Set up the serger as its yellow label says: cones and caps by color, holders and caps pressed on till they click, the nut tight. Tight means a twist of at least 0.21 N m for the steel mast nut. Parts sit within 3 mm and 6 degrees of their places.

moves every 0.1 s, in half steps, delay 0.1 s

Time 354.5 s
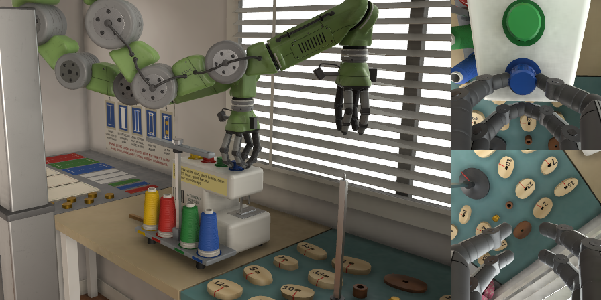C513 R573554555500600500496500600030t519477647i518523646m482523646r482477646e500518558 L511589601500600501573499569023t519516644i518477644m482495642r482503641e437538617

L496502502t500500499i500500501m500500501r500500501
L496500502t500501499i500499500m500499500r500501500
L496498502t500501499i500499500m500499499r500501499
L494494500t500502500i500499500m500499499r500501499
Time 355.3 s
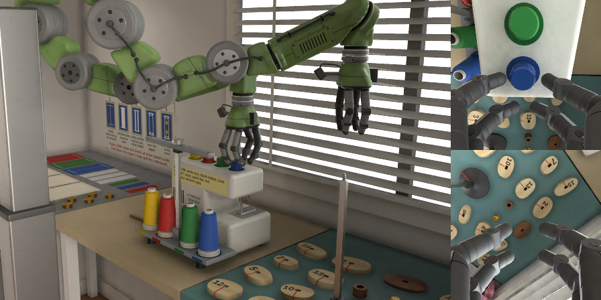C513 R573555555500600500497500600030t519477647i518523646m482523646r482477646e500518558 L511584601501600501573499569049t519531646i518465646m482477645r482521645e436537617

L497442509500498500500i500499500m500490501r500511501
L499432518500496500500i500502500m500495501
L501432525500496500500i500504501
L502440530500494500500t500500501
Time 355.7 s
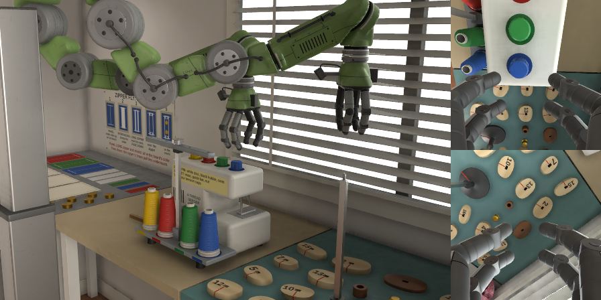C513 R573555555500600500496500600030t519477647i518523646m482523646r482477646e500518558 L512571604501600501571499570052t519533646i518465646m482468646r482532646e438530618

L501452528499494501500i500502500m500499500
L499464524499496501500r500501501
L499474516500496500500
L499484510
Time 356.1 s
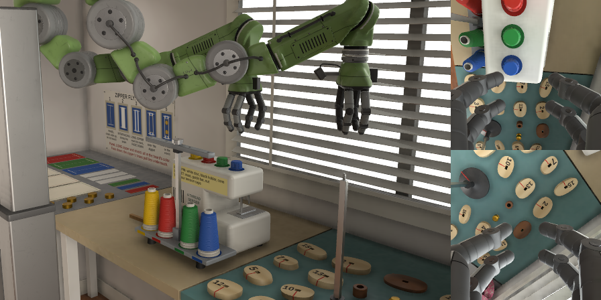C513 R573555555500600500496500600030t519477647i518523646m482523646r482477646e500518558 L513563610501600500568500573050t519533647i518467646m482467646r482533647e439524621

L496492504
Le503482500
hold
L494498500500500500500
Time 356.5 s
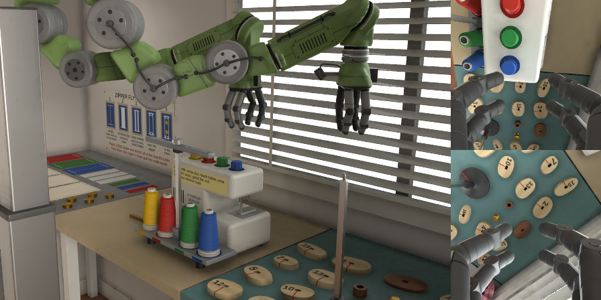C513 R573555555500600500496500600030t519477647i518523646m482523646r482477646e500518558 L513562610500600500568500573050t519533647i518467646m482467646r482533647e439522621

hold
hold
L497500500
hold
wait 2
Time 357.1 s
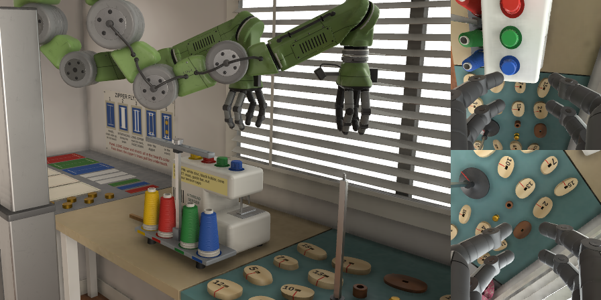C513 R573555555500600500496500600030t519477647i518523646m482523646r482477646e500518558 L513562610500600500568500573050t519533647i518467646m482467646r482533647e439522621

hold
hold
hold
hold
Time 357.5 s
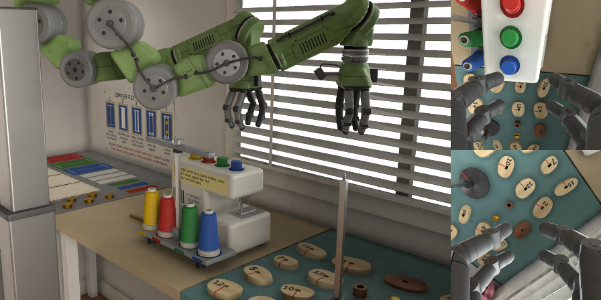C513 R573555555500600500496500600030t519477647i518523646m482523646r482477646e500518558 L513562610500600500568500573050t519533647i518467646m482467646r482533647e439522621

hold
hold
hold
hold
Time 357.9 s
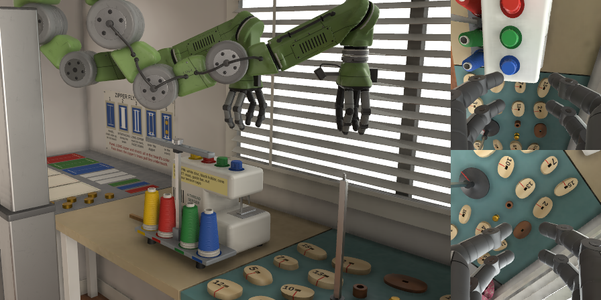C513 R573555555500600500496500600030t519477647i518523646m482523646r482477646e500518558 L513562610500600500568500573050t519533647i518467646m482467646r482533647e439522621

done
